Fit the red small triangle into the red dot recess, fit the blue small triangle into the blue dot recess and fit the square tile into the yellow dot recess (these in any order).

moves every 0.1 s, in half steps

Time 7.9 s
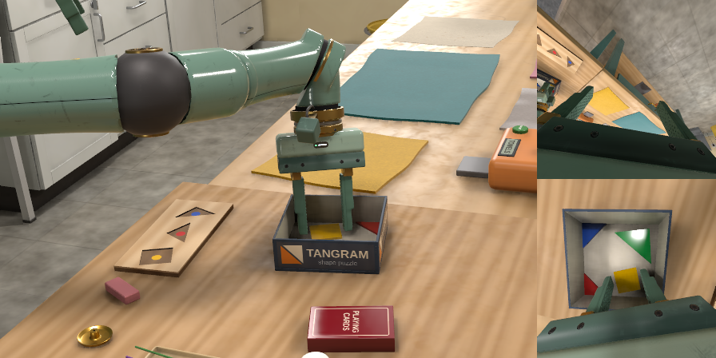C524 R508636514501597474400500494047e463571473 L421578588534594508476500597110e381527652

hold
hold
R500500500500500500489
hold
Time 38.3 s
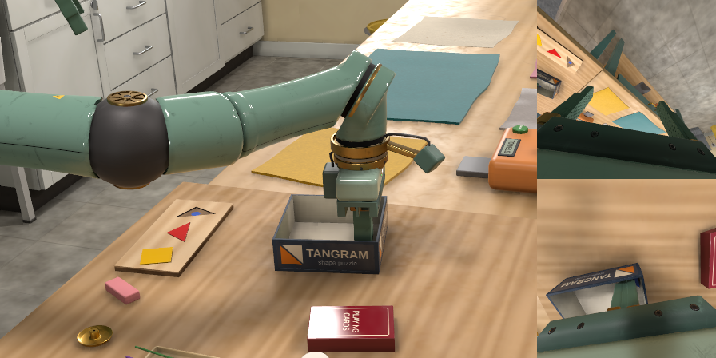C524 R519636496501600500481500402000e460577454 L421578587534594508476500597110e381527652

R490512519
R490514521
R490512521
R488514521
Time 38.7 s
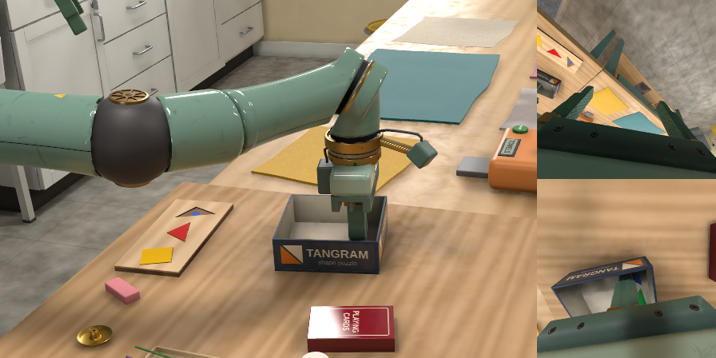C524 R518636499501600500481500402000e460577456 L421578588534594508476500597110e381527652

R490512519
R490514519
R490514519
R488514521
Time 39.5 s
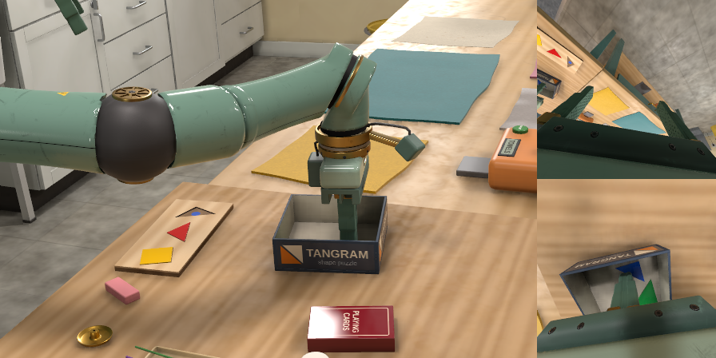C524 R515636505501600499481500402000e461577458 L421578587534594508476500597110e381527652

R500500500
R501490494
R510488479
R515492466
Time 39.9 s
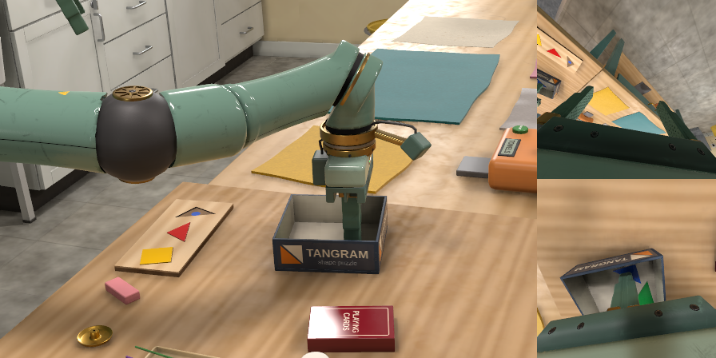C524 R517635502500600500481500402000e461577457 L421578588534594508476500597110e381527652

R510504477
R503510492
R500508500
hold
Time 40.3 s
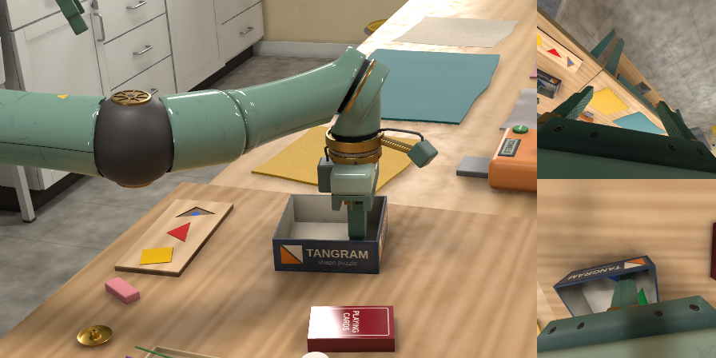C524 R518636500500600500481500402000e460578456 L421578588534594508476500597110e381527652

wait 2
R496506500
R492508503
R488510505
R487512507
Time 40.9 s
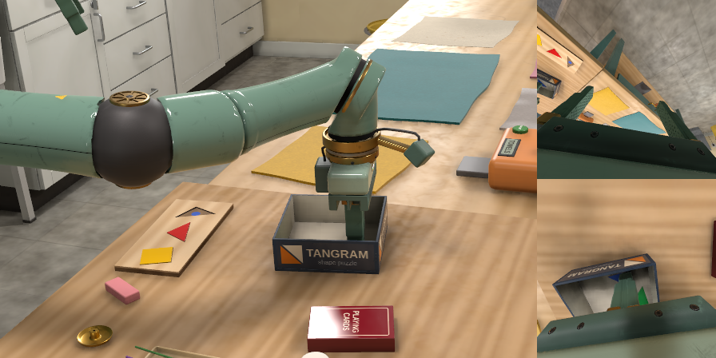C524 R517636500501600500481500402000e460578455 L421578587534594508476500597110e381527652

R483512508
R481514510
R485514508
R487514507
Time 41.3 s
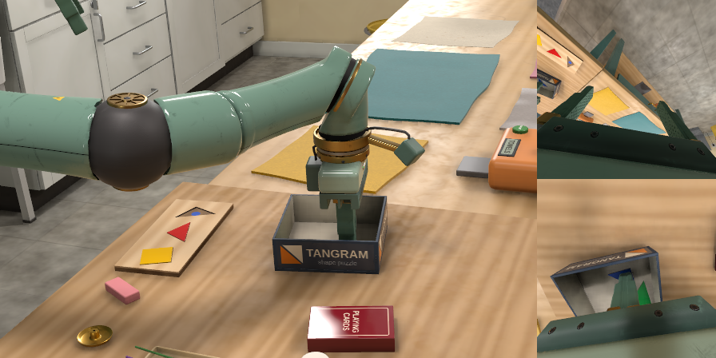C524 R514636502501600500481500402000e460578454 L421578588534594508476500597110e381527652

hold
hold
hold
R496498502
R496484502500494500510
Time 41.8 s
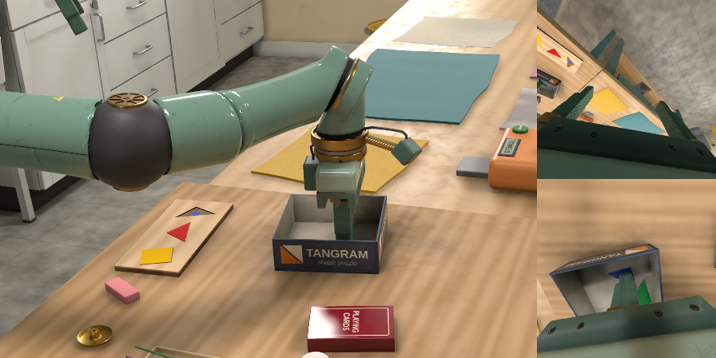C524 R514636502500600500481500402000e460577454 L421578588534594508476500597110e381527652

R500480502499478494509e499486492
R502488500499462488517
R504496500501450486500
R506500501502444484510
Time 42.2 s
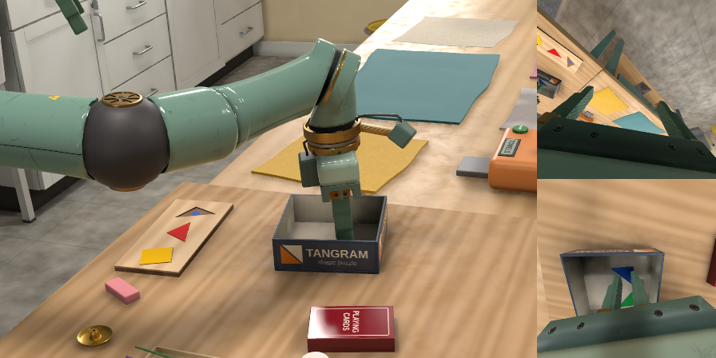C524 R514634503508600501507500400017e459577451 L421578588534594508476500597110e381527652

R506500499504440483500
R504500500506440483507
R506500499507446485500
R504500502507454487500
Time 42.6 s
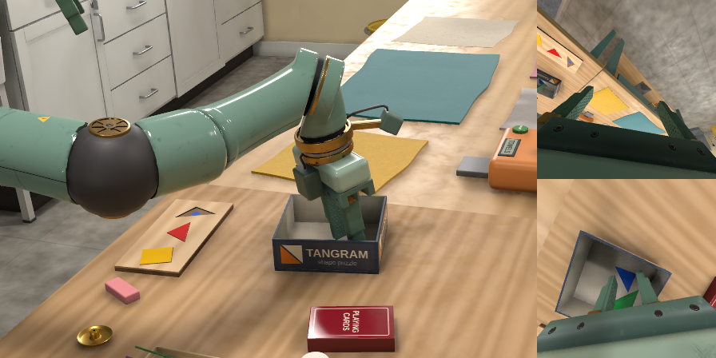C524 R516634502518598510549500413034e456581444 L421578587534594508476500597110e381527652

R502504502505468491500
R502506500504482496500
R500504500504492498500
R500500500502498500503
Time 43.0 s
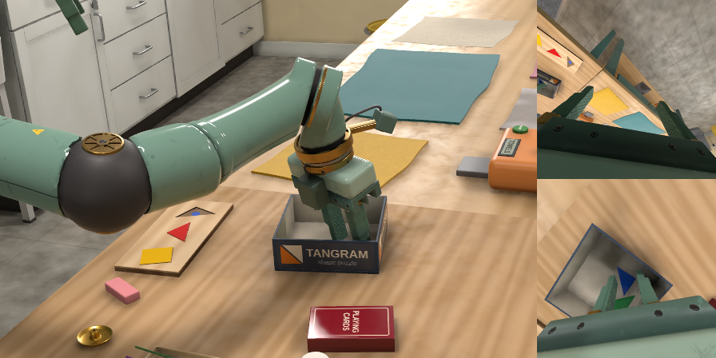C524 R516635503520597516563500422034e455583442 L421578588533594508476500597110e381527652

R498500500500500500500
hold
hold
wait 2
R500500498
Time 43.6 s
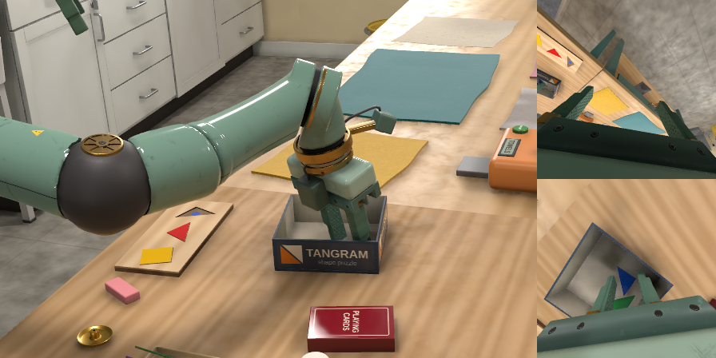C524 R516635503520597516563500422037e455583442 L421578588534594508476500597110e381527652

R502504498500502500500
R502506498
R500506500
R498502500
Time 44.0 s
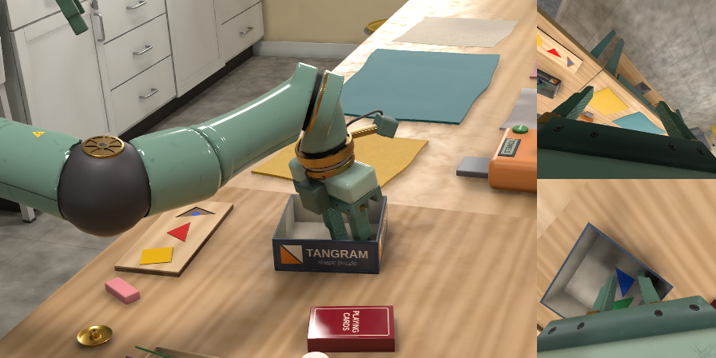C524 R517636502520597516562500421037e455584442 L421578588533594508476500597110e381527652

hold
hold
R498500500500500500488
hold
hold
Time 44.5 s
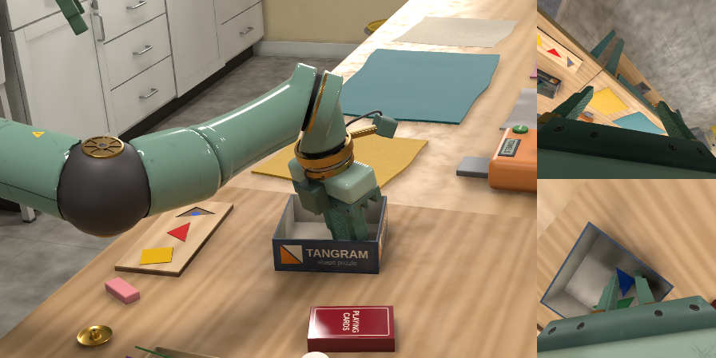C524 R516636502520597516562500421027e455584442 L421578588533594508476500597110e381527652

hold
R500498498500500500497
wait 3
R500490500
R500478500
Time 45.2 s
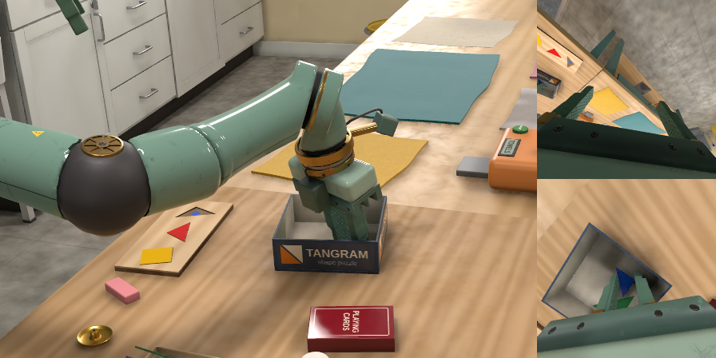C524 R516635502520597516562500421027e455583442 L421578588533594508476500597110e381527652

R498466500
R498456500
R500450502
R500448500
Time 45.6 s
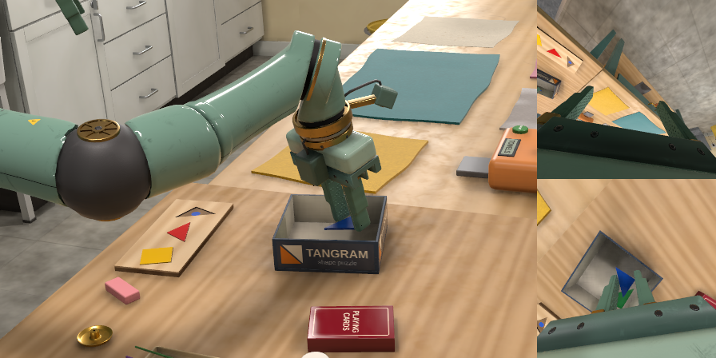C524 R516625502520597516562500421027e455579442 L421578588534594508476500597110e381527652

R500460500e504474500
R500472500
R500486500
hold
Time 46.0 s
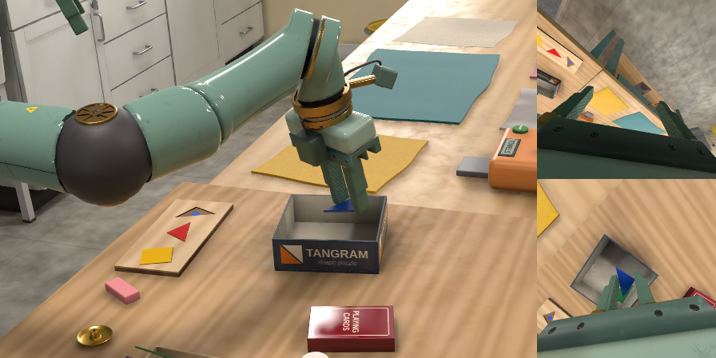C524 R516620502520597516562500421027e456575442 L421578588533594508476500597110e381528652

hold
hold
R492500503500512500500
R487500507500526500500
R479498512500540500500
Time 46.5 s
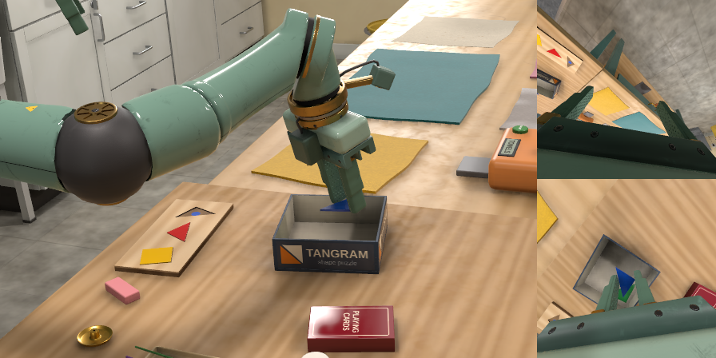C524 R515620503522597514554500416027e456575441 L421578587533594508476500597110e381528652

R473500517500552500500
R468500521500560500500
R466498523498566500500
R464498524498570500500
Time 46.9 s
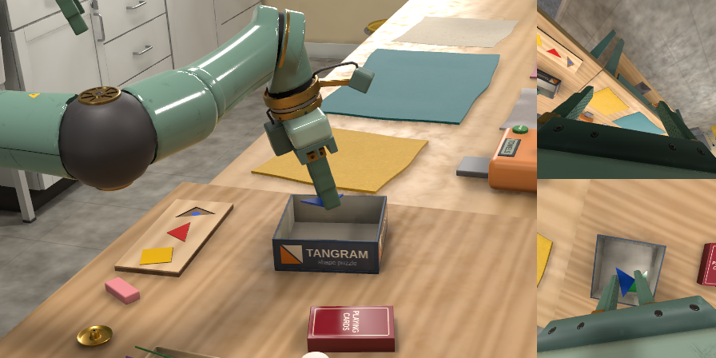C524 R509621507525597503513500401027e457571444 L421578587533594508476500597110e381528652

R462500522500570500500
R464500522500570500500
R464498522498572500500
R464498524498570500500e508458543
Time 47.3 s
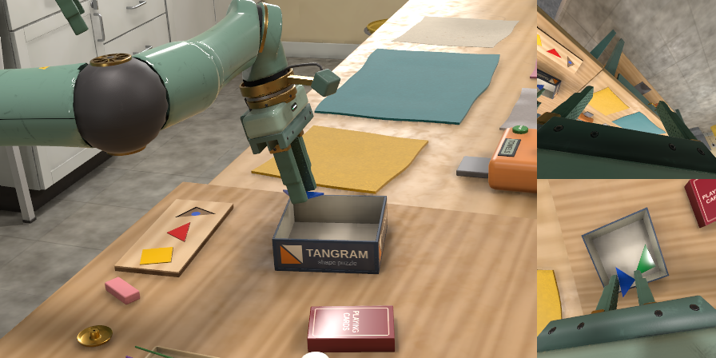C524 R501621512523597490461500408027e460565452 L421578587533594508476500597110e381528652

R464500524500570500500
R464500522500570500500
R464500522500570500500
R464498524500570500500
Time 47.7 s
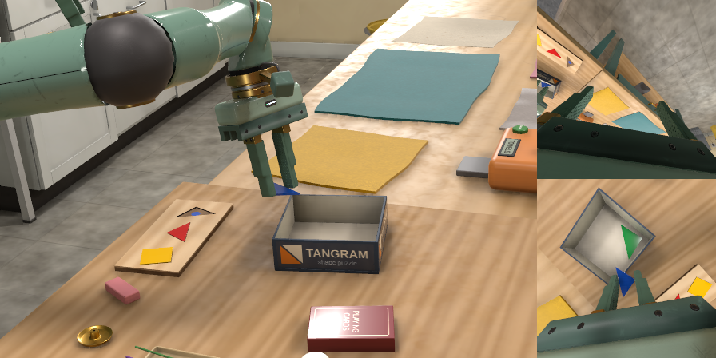C524 R493621517515597479420500441027e461557461 L421578588533594508476500597110e381527652

R464498524500570500500
R464498522500570500500
R464500522500570500500
R464500524500570500500
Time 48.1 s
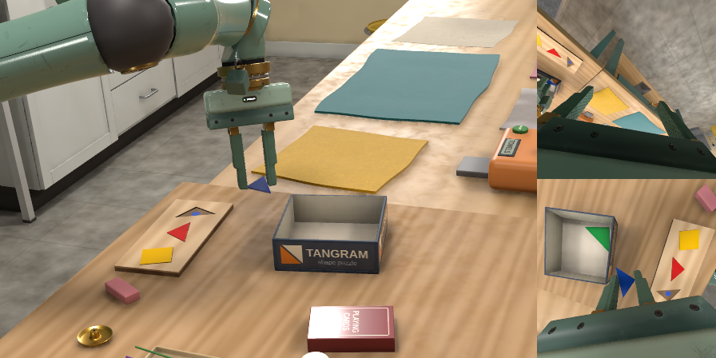C524 R485621522502597474401500489027e461552470 L421578588533594508476500597110e381527652

R462500524500570500500
R464502522500568500500
R464504522500570500500
R464508522500570500500
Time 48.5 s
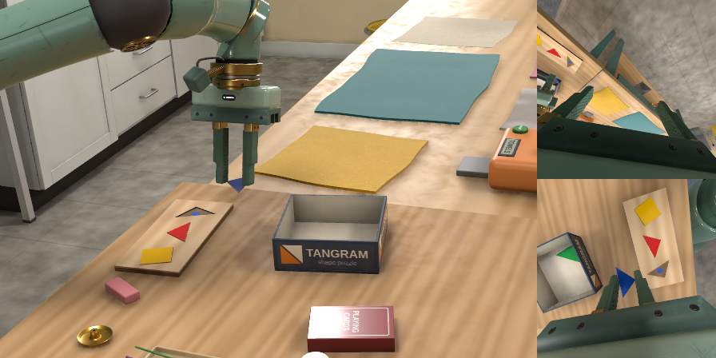C524 R477622527489597476409500542027e459548476 L421578588533594508476500597110e381527652

R464512524500570502500e500504502
R464518522500570502500e502508498
R464524522500570500500e503512494
R462526522500570500500e505516489
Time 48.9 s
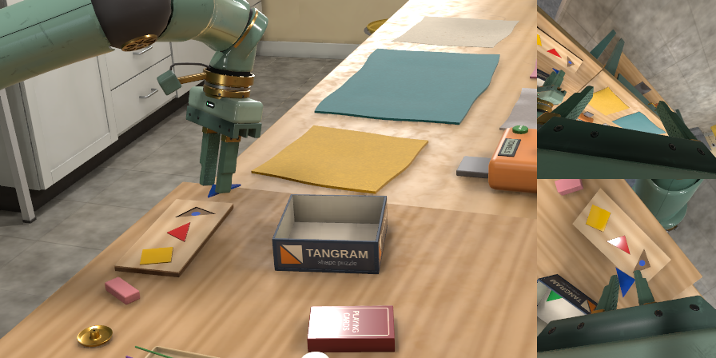C524 R470626532478596485443500582027e460549476 L421578588533594508476500597110e381527652

R464528522500568500500e505516487
R468526519500560500500e504518483
R473520517502550500500e504518483
R481514512502538500500e503512488
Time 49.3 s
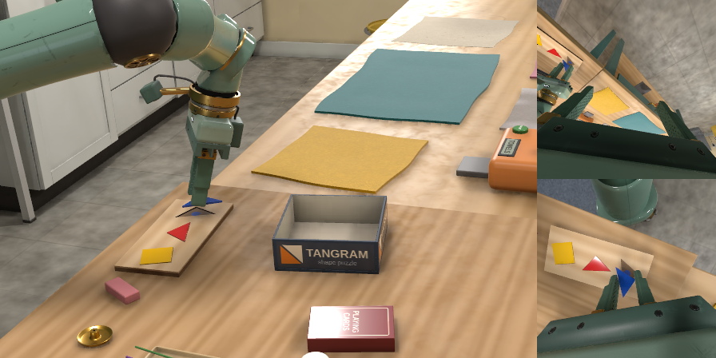C524 R463632536474596496485500599027e461552474 L421578588534594508476500597110e381528652

R487508507500524500500e499500494
R492504505500512500500
hold
hold
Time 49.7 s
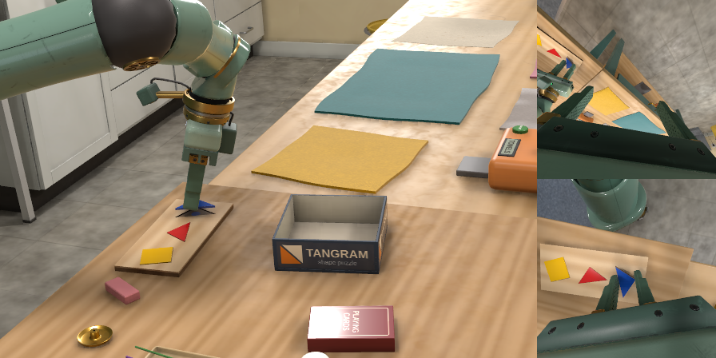C524 R461633538474596499497500600027e461553473 L421578588534594508476500597110e381527652

R500498498
hold
hold
hold
R498506498
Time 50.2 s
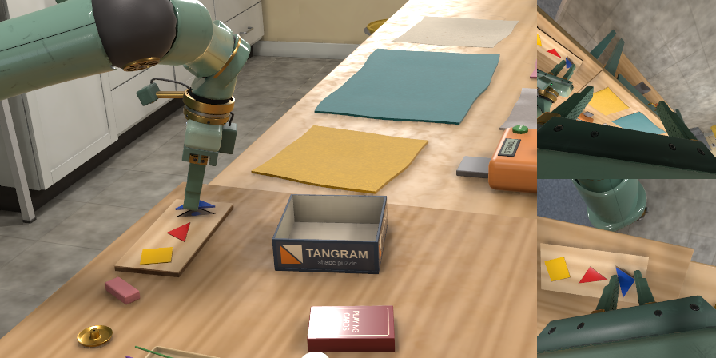C524 R461633537474596499496500600027e461553473 L421578588534594508476500597110e381527652

R496512496
hold
hold
hold
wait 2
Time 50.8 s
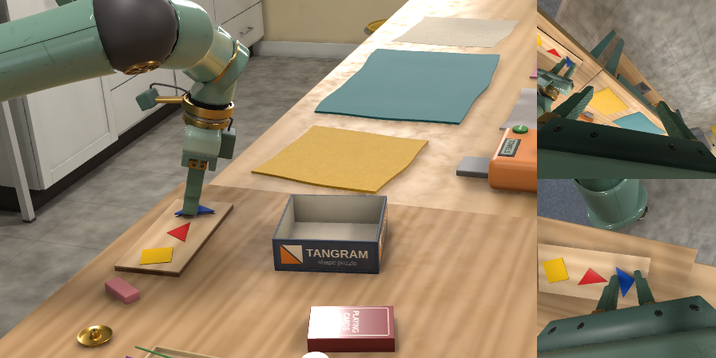C524 R461635537474596499496500600027e461554473 L421578588534594508476500597110e381527652

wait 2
R500502500
R500502500500498500500
R498502500
R498500500
hold
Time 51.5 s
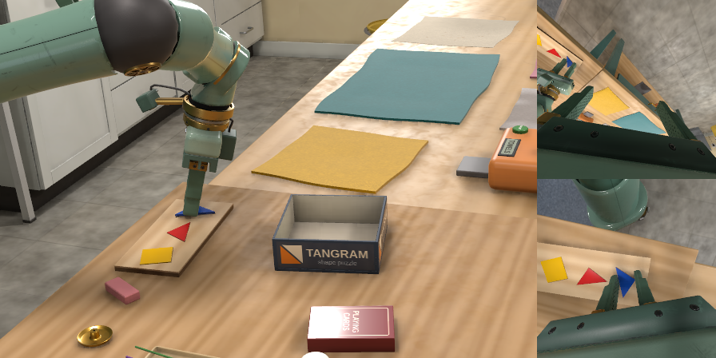C524 R461635537474596499495500600027e461554473 L421578588534594508476500597110e381527652

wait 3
R498500500500502500500
hold
R500500498
R500500498
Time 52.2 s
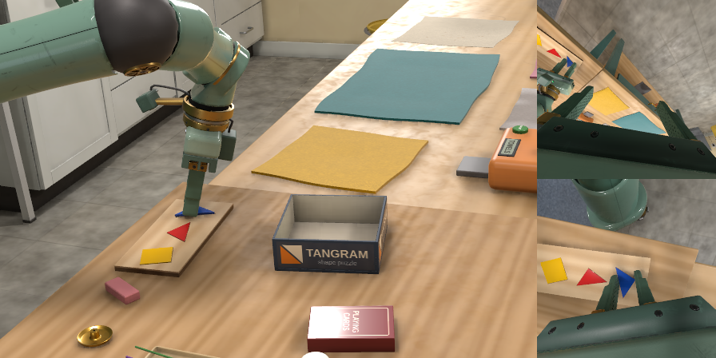C524 R461636537474596499496500600027e461554473 L421578588534594508476500597110e381527652

hold
hold
R498500500500500500506
hold
hold
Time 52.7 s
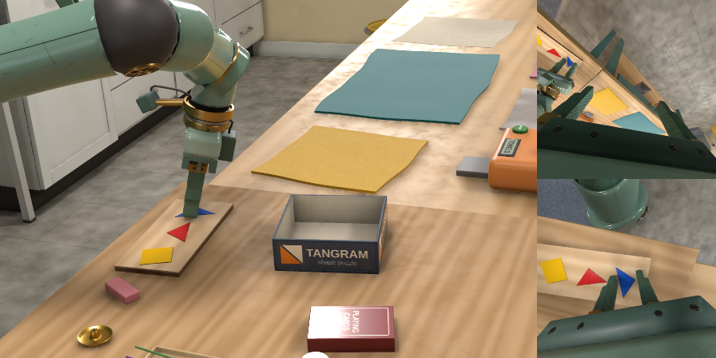C524 R461636537473596499496500600033e461554473 L421578588534594508476500597110e381527652

hold
R500496500500500500507
R500486500
R500476500500500498510
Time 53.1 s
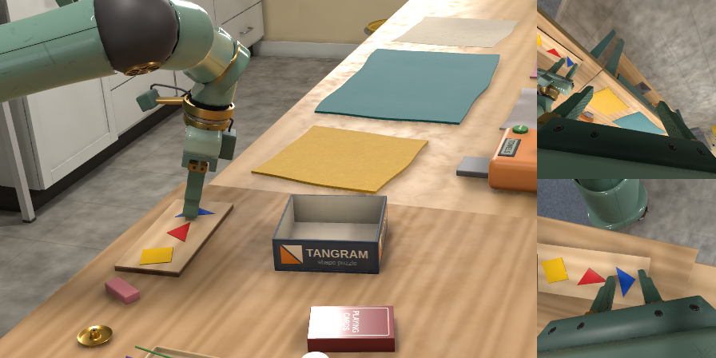C524 R461635537473596499496500600040e461553473 L421578588533594508476500597110e381527652

R500472500
R500474500500500500500
R498484500
hold
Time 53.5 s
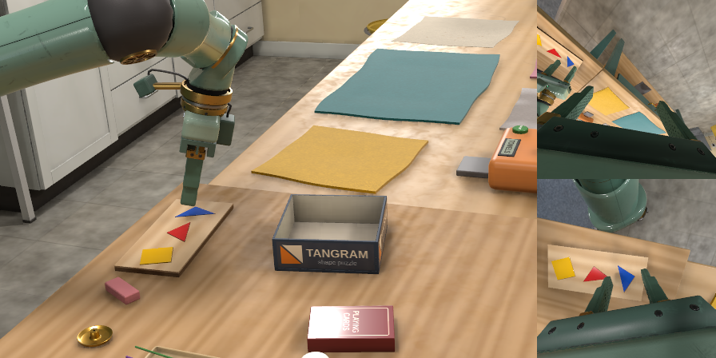C524 R461630537474597499496500600050e460550472 L421578588534594508476500597110e381527652

hold
hold
R500486500
R500470498500500500507
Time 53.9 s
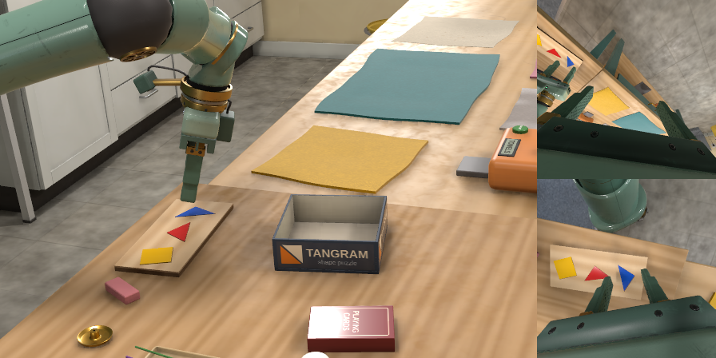C524 R461628537474597499496500600053e460550472 L421578588533594508476500597110e381527652

R501456488501500494500
R504448476501500488517
R508448463500500482500
R511454451500500476511
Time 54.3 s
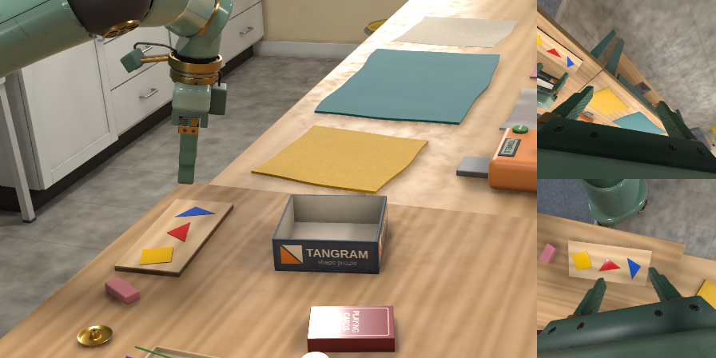C524 R462617531485599500496499600085e457542466 L421578588533594508476500597110e381527652

R511462451502500476500
R510468461500500480505
R505478473499500486500
R502486482499500490500
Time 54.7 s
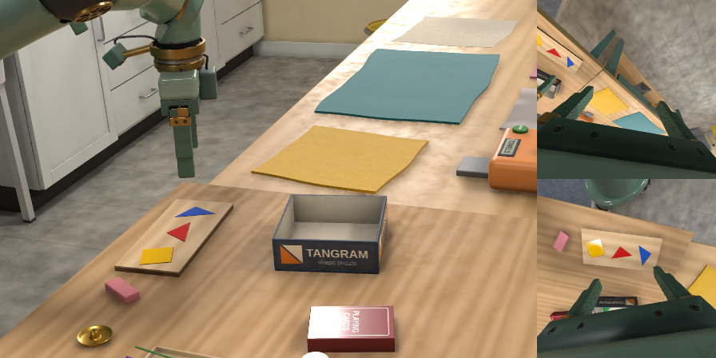C524 R464611523499600501496499600090e453535456 L421578588533594508476500597110e381527652

R501492490
hold
hold
hold
